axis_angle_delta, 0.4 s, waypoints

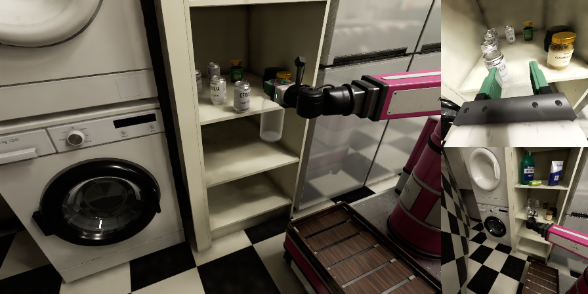R 465 -384 889, 0 -100 1, -100 0 -1, 53. Camera 926 292 1136, -29 -80 -52, -93 37 -4

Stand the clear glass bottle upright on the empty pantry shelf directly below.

position: 0.4 -0.4 -15.2; rotation: 0.99 0.09 0.08 0.5; gripper: 4.3
